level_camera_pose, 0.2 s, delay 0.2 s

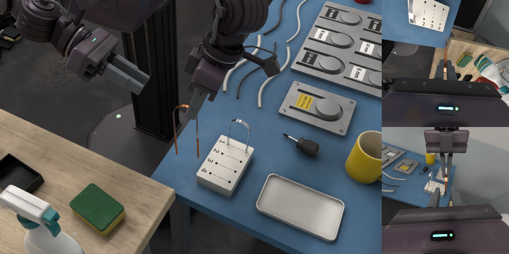R -94 502 521, 84 44 -32, -20 -29 -94, 26. L 7 536 484, -33 94 -12, -27 -22 -94, 6. Camera 1597, 0 77 64, 100 0 0
R477625380584544468480471406026 L502634371467594488473478406006

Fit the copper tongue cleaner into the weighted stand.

R469621383584544468479471406026 L517640362466593513456497410004
